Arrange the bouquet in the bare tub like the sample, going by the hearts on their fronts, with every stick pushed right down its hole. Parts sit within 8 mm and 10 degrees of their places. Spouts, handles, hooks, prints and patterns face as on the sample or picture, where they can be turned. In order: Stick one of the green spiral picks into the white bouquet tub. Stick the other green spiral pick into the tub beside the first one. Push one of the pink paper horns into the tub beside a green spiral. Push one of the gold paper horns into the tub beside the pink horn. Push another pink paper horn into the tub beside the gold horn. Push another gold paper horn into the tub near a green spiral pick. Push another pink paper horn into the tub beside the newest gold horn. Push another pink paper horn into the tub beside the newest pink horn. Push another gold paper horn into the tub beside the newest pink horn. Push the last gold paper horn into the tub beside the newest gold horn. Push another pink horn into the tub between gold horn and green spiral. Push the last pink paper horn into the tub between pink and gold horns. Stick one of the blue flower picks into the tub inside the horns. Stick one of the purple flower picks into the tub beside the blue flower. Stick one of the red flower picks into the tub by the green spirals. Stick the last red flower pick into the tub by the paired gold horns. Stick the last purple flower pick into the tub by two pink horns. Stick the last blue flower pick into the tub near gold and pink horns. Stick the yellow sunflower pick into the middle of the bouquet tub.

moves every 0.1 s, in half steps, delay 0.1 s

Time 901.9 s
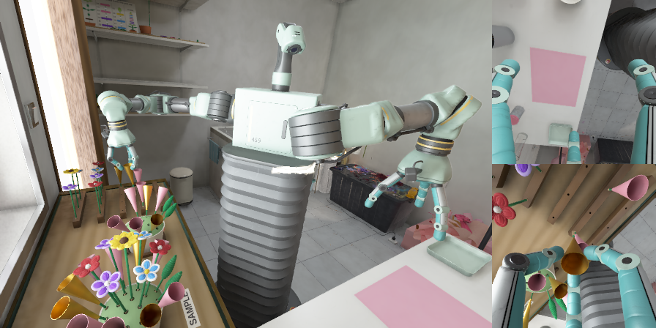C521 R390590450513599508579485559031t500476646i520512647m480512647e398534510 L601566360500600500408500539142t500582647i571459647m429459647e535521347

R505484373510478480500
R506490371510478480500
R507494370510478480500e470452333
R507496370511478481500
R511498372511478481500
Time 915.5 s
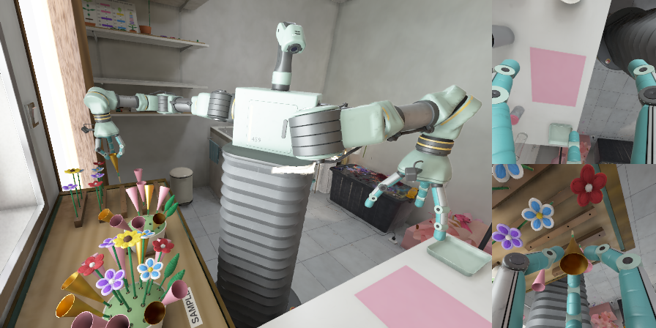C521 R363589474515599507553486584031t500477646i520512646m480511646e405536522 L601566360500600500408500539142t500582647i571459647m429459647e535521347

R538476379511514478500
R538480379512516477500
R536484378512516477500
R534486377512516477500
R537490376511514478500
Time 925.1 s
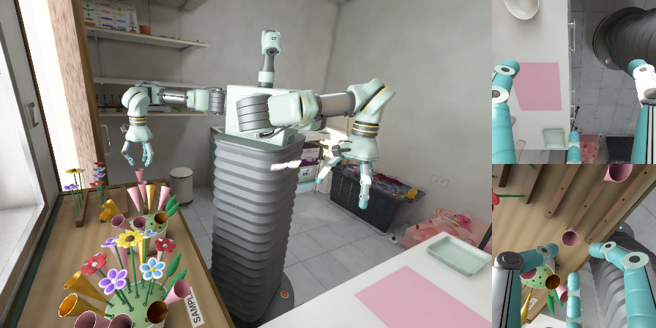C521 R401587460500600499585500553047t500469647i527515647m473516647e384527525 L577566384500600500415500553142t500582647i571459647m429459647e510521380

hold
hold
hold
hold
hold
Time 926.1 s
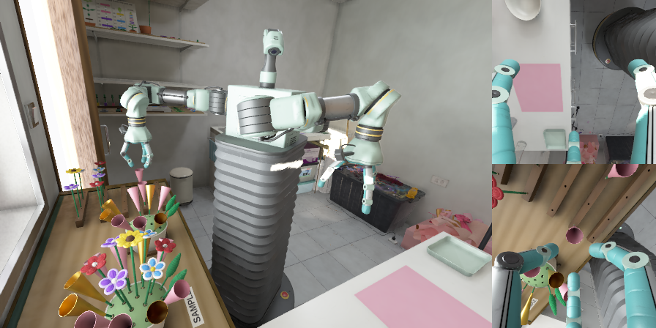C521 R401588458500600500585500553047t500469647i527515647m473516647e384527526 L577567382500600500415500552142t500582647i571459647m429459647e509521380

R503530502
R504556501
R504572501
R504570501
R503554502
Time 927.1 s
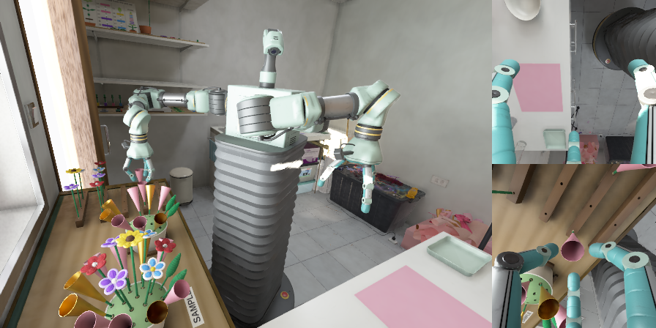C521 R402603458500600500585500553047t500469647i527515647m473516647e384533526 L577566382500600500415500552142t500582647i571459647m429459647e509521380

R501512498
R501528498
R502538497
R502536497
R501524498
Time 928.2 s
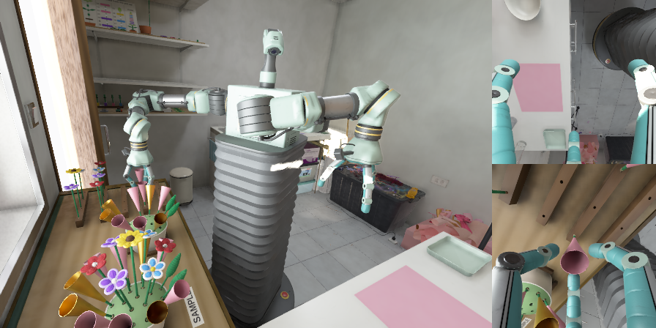C521 R401611458500600500585500553040t500473647i525514647m475514647e384536524 L577566382500600500415500552142t500582647i571459647m429459647e509521380

Rt500504500i496498500m504498500
Rt500503499i497498499m504498499
Rt500504499i496498499m504498499
Rt500502499i499499499m502499499
Rt500503499i497498499m504498498
hold
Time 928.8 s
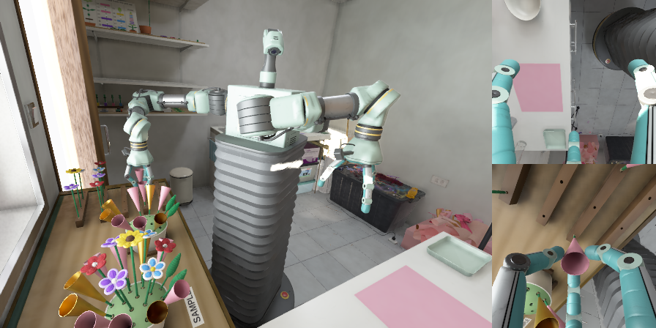C521 R401611458500600500585500553032t500477646i522512646m480512647e384536524 L577566382500600500415500552142t500582647i571459647m429459647e509521380

Rm503498499
hold
hold
R503474500
R503450500
R503422500500500503500
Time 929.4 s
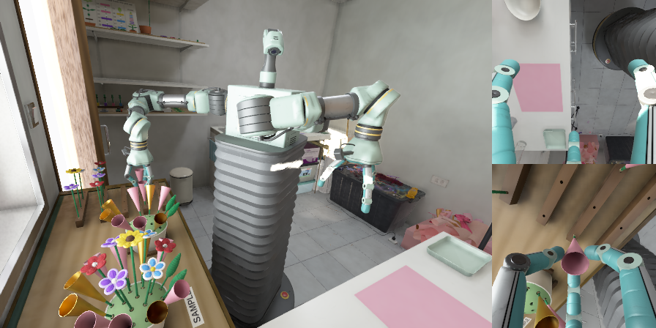C521 R401608458500600500585500553031t500477646i521512646m480512646e384535524 L577566382500600500415500552142t500582647i571459647m429459647e509521380

R507406497502500504500
R512390484503502510500
R518380468504502515500e493448441 Le496504502
R528378451506502522500
R539382439509502526500
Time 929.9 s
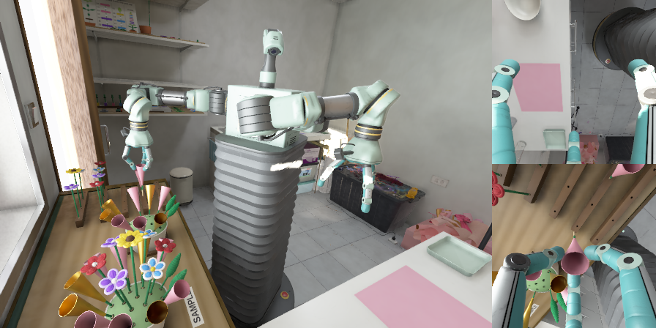C521 R403585453492600502585506552031t500477646i521512646m480511646e383525518 L577566382500600500415500552142t500582647i571459647m429459647e509521380

R556396429510502527500
R569408421509504529500
R584428418507504527500
R592444416507504527500
R602466416509502526500
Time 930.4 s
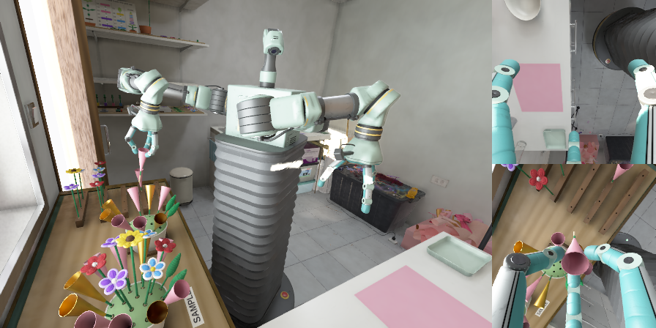C521 R417567436472596509584520551031t500477646i521512646m480511646e387510484 L577566382500600500415500552142t500582647i571459647m429459647e509521380

R607484417509502526500
R611506417505502524500
R610522419505502521500e610488347
R608538422504502518500e617500362
R600552426504502518500
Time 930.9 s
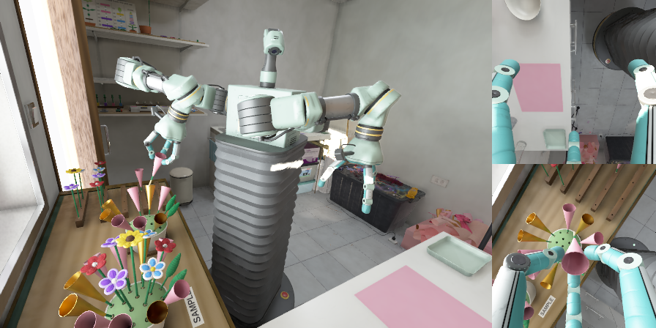C521 R439568418456589515580531551030t500477646i521512646m480511646e408504449 L577567382500600500415500552142t500582647i571459647m429459647e509520380

R593566429504502518500
R585576430504500515500
R572586434502500514500
R559590442502500511500
R535582459500500510500
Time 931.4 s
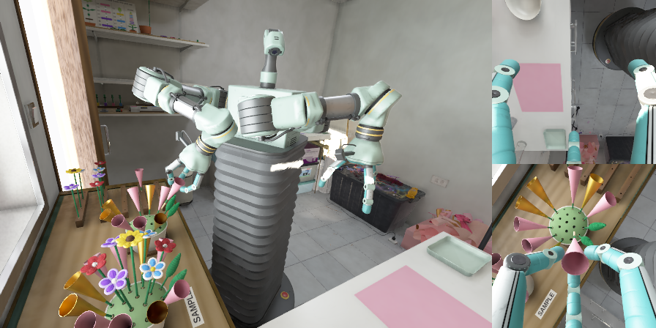C521 R457587401445582519576539552030t500477646i521512646m480511646e432514428 L578567382500600500415500552142t500582647i571459647m429459647e509520380

R515566476501500506500
R500538493499500504500
R497516500
hold
hold
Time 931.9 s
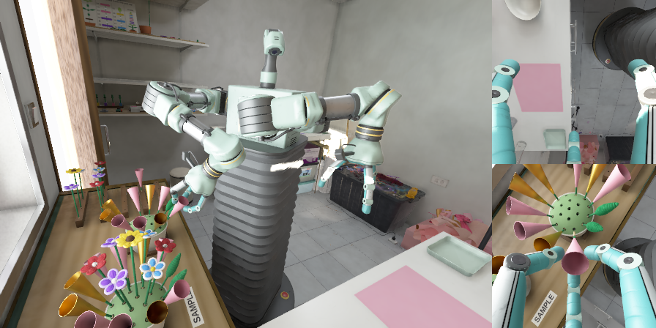C521 R458594399443580519575541552030t500477646i521512646m480511646e438521425 L577567382500600500415500552142t500582647i571459647m429459647e509520380

hold
hold
Ri497499499
R496498505
hold
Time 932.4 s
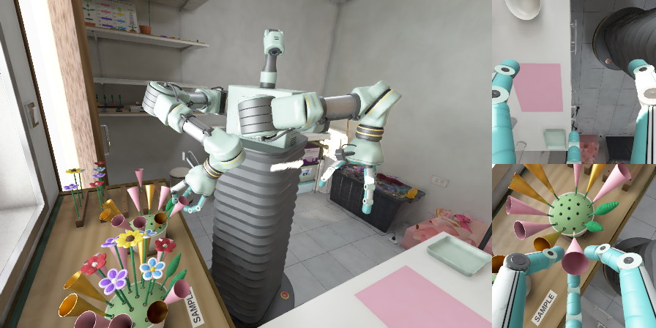C521 R458594399443580519575541552030t500478646i521512646m480511646e437521425 L578567382500600500415500552142t500582647i571459647m429459647e510520380

hold
hold
R499498504
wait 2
R493506507
R486512509500500497500
R482520512
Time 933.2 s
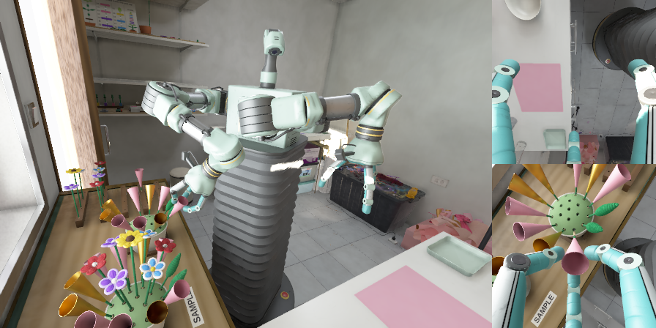C521 R457595400443580519575541552030t500478646i521512646m480511646e436522425 L578567382500600500415500552142t500582647i571459647m429459647e510520380

R481520509
R483524507
R483524507
R485518507i497499499
Ri497499499 L500498503
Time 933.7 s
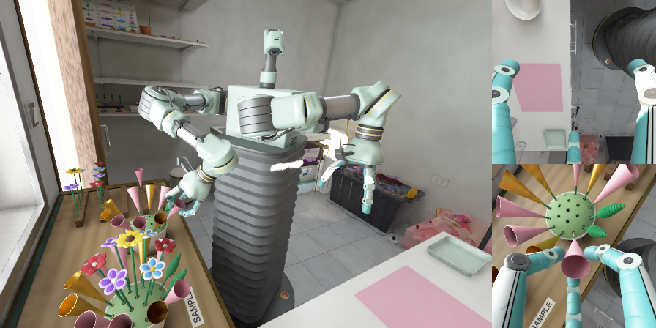C521 R453600401444581519576540552028t500479646i520512646m481510646e433525427 L577567382500600500415500552142t500582647i571459647m429459647e510520380

Ri498499500
hold
Rt500501500m502499500
hold
Ri500499500m501500500
R498500503t500499500i501500500m499501500
R498502503t500497500i502501500m498501500
Rt500496500i503502500m496502500
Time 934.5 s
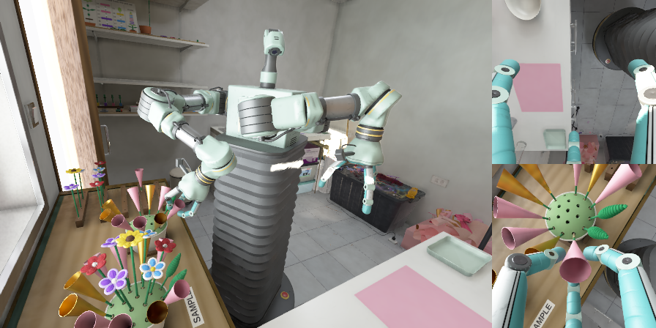C521 R453600401444581519576540552028t500478646i520512646m481511646e432526427 L578567382500600500415500552142t500582647i571459647m429459647e510520380

R502496504t500493500i506504500m493504500
R506486505t500493500i505503500
R513474502498498499500m495503500
R518466498497498498500i502501500
R522462496
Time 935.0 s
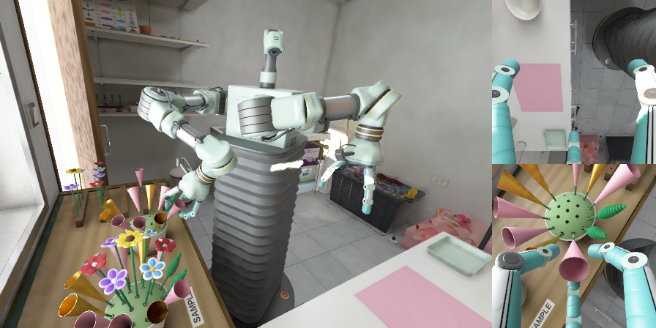C521 R454599401444581518575540552044t500470646i526515646m474515646e433524427 L577567382500600500415500552142t500582647i571459647m429459647e510520380

R522462496497500498500t500499501
R516472499
hold
hold
hold
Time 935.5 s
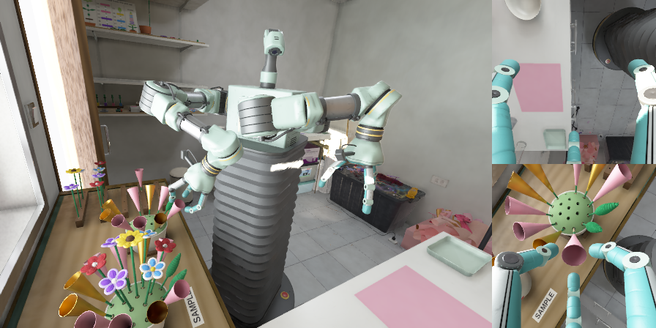C521 R458593400445582517576540552046t500469647i526516646m473515646e435520426 L578567382500600500415500552142t500582647i571459647m429459647e510520380

R499500502t500505500i497498501m503499501
R499502502498500499500t500513500i491494501m510495501
Rt500513499i490494500m510494500
Rt500506500i490494500m510494500
R498500503t500505500i495497500
Rt500502499i497498498m503498498
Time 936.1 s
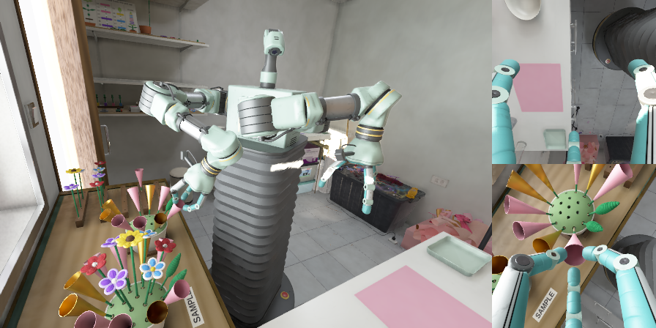C521 R458594400446582516576540551021t500481647i516509647m484509647e434521426 L578567382500600500415500552142t500582647i571459647m429459647e510520380

Rt500505499i496498498m504498498
R496500505t500501500i499499500m501500500
R491510506i500500501m500500501
R484520508
R477534511
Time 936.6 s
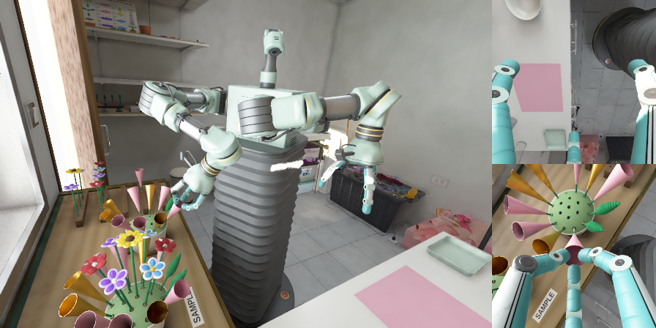C521 R457595400445582516576540551014t500485646i514508646m487508646e434522426 L578567382500600500415500552142t500582647i571459647m429459647e510520380

R471540513
R471540513
R475532511t500497502e489518505
hold
R490510507t500496503m498501501
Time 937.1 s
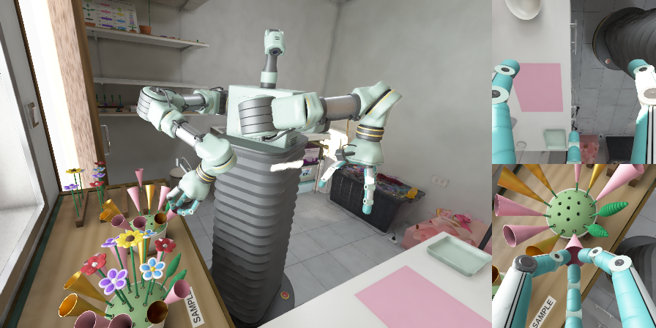C521 R453600401445582515576541551012t500487645i513507646m488508646e431525427 L578567382500600500415500552142t500582647i571459647m429459647e509521380

R502494504t500495503i501501501
R512476501t500494503
R514474501m498501501
Rt500499500m499500500
Rt500502499m500499500
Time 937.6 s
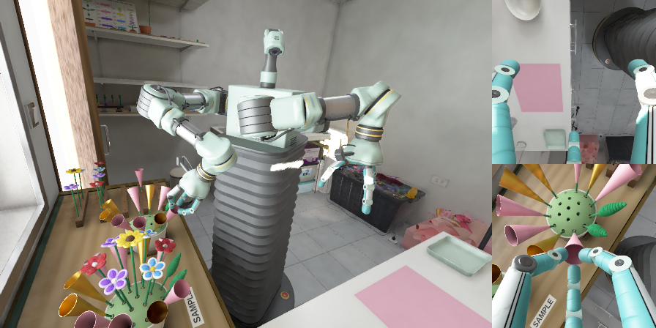C521 R454598401446582516576540551018t500482648i514508647m486508647e433522427 L577567382500600500415500553142t500582647i571459647m429459647e509521380

hold
Rt500502499
R500494503t500497500i503502500m497502500
R504478505499498494500t500488500i511506500m490507500
R502460514497498488500t500485500i513507500m488508500
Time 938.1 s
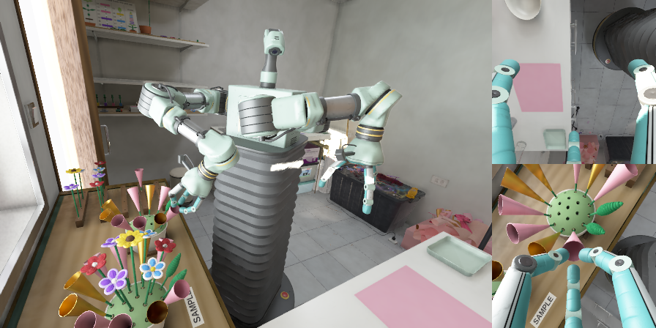C521 R455597401446582516576540551020t500482647i515509647m484508647e433522427 L578567382500600500415500552142t500582647i571459647m429459647e510520380

R485446538493498475500m490506500
R456446567491500469500
R430454590490500466500t500499500
R416468602492500467500
R411478606492500470500
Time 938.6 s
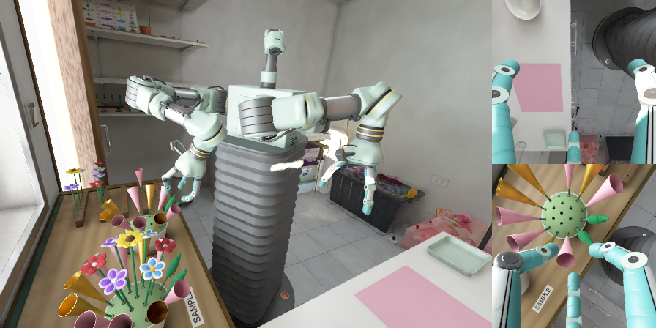C521 R449588411462592511582528550047t500468647i527516647m473516647e410518444 L578567382500600500415500552142t500582647i571459647m429459647e509520380

R411486606494500474500
R412492605495500476500
R415496604495500479500
R415500604496500482500
R414502606496500485500
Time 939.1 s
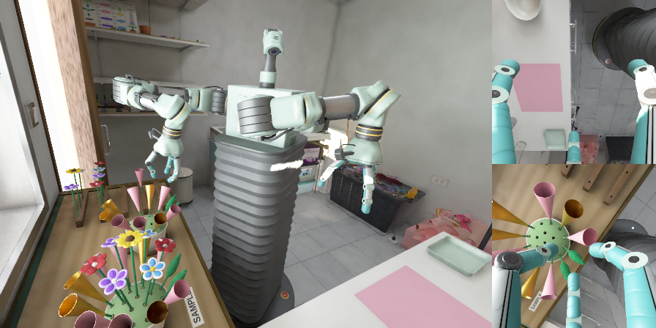C521 R429586436482598505586514549047t500469647i527516647m473516647e387521479 L577567382500600500415500552142t500582647i571459647m429459647e510520380

R412506605498500486500
R415508604498500486500
R414512603497500488500
R416516602498500489500
R416520602497500490500
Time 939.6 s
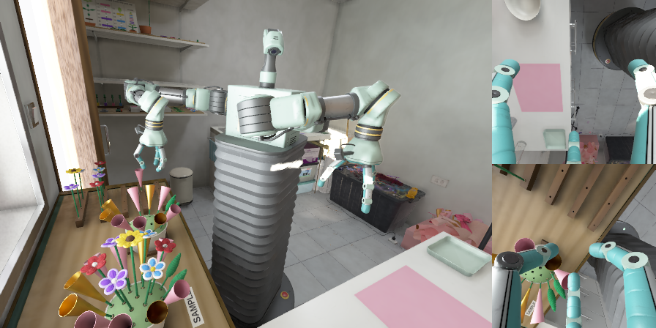C521 R412588456491600502587506549047t500469647i527516647m473516647e383525520 L577566382500600500415500552142t500582647i571459647m429459647e509521380

R418522601499500492500
R418528601497500493500
R419532599499500494500
R422540594499500494500
R426544585
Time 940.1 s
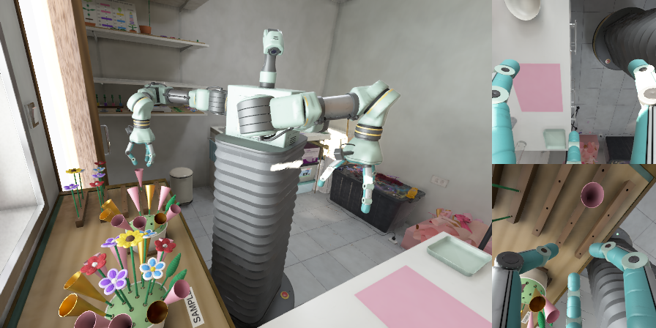C521 R394594478498600500587502549047t500469647i527516647m473516647e392529550 L577566382500600500415500552142t500582647i571459647m429459647e509521380

R442546567500500497500
R460540545
R481526523
R496510509500500500500
R502500501
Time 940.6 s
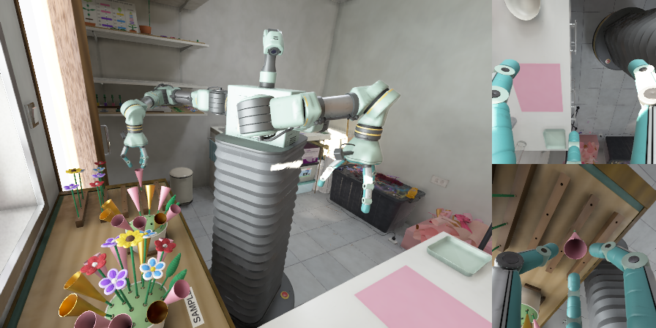C521 R383603490500600500587500549047t500469647i527516647m473516647e397530557 L577566382500600500415500552142t500582647i571459647m429459647e509521380

hold
hold
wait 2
R506496499
R507496497
hold
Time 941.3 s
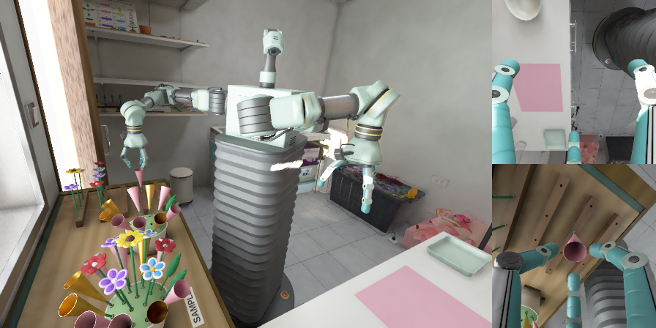C521 R384603490500600500587500549047t500469647i527516647m473516647e396530557 L577566382500600500415500552142t500582647i571459647m429459647e509521380

hold
hold
R503512502
R503528502
R503538502
R503538502
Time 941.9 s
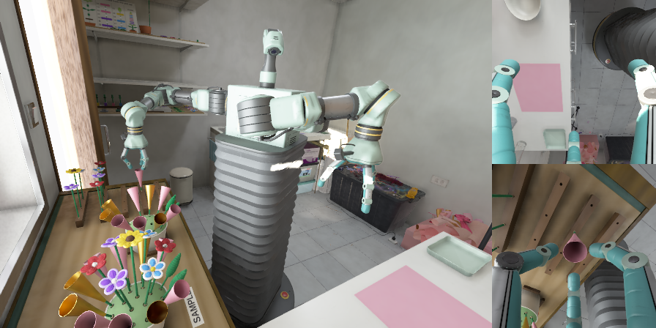C521 R384606490500600500587500549047t500469647i527516647m473516647e396530557 L577566382500600500415500552142t500582647i571459647m429459647e509521380

R503524502
hold
hold
hold
Rt500505500i495497500m504497500
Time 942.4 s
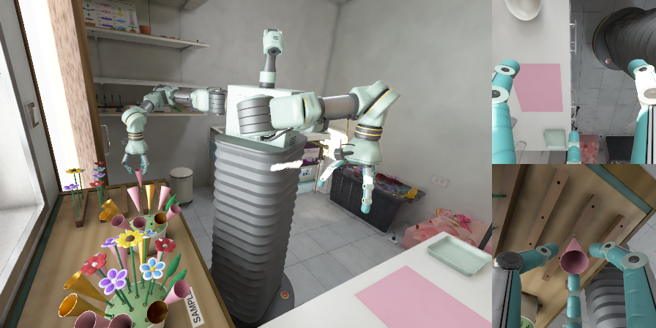C521 R384611490500600500587500549047t500469647i527516647m473516647e396530556 L577566382500600500415500552142t500582647i571459647m429459647e509521380

Rt500506500m505497500
Rt500506500i495497500m505497500
Rt500502499i498499499m502499499
Rt500504499i495497498m505498498
Rt500502500i498499500m502499500
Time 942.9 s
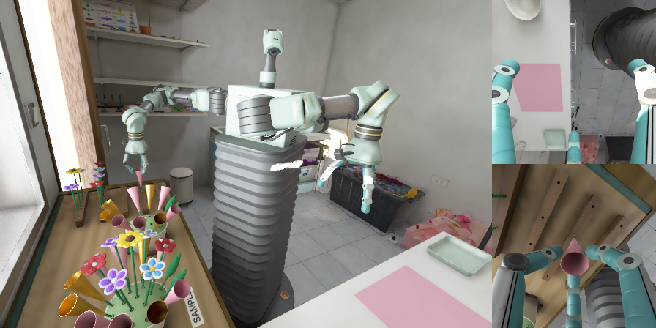C521 R384611490500600500587500549033t500475646i521512646m478512646e396530556 L577566382500600500415500552142t500582647i571459647m429459647e509521380

Rt500502499i497498499m503498499
Ri497498499m503498499
Rt500503499i496498498m504498498
Ri496498499m503498499
hold
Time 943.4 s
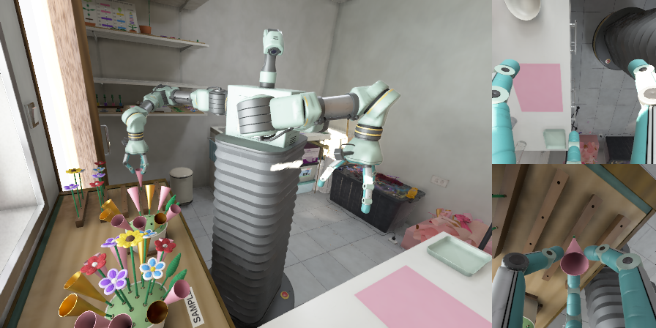C521 R384611490500600500587500549031t500477646i520512646m479512646e396530556 L577566382500600500415500552142t500582647i571459647m429459647e509521380

hold
Rm504499499
hold
R503494500
R503474500
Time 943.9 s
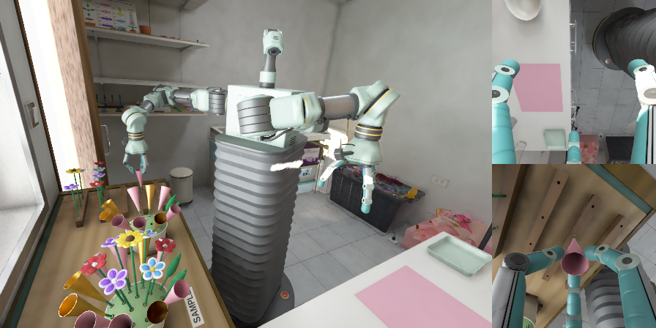C521 R384611490500600500587500549031t500477646i520512646m480512646e396530556 L577566382500600500415500552142t500582647i571459647m429459647e509521380

R503450500
R501426498498500499500
R501414491498498496500
R504410461494496491500
R507416429493492485500
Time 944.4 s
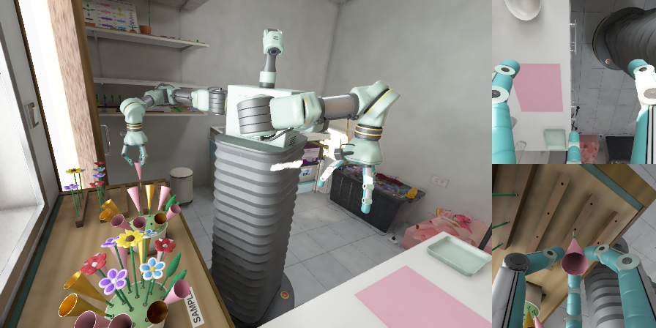C521 R384597488502600499587499550031t500477646i520512646m480512646e396529557 L577566382500600500415500552142t500582647i571459647m429459647e509521380

R509428395491488481500
R506444379491486479500
R503458369490486476500e452484382 Le495502504
R503472366489486475500e458484376
R500484367487484473500e465488374
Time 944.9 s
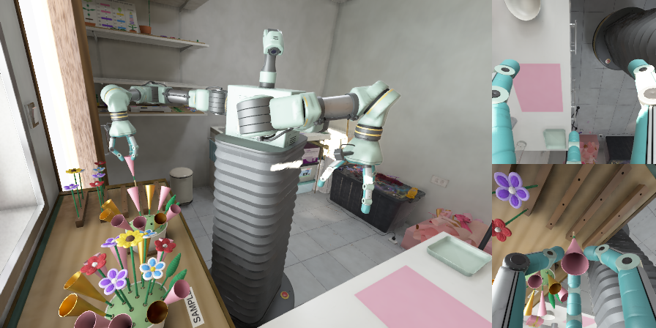C521 R385585459521597492579488559030t500477646i520512646m480512646e387527536 L577567382500600500415500552142t500582647i571459647m429459647e509521380

R500494367485482472500e473496370
R501502365485482469500m502498499
R505510366483482468500
R515520370483482468500
R522530380484482471500
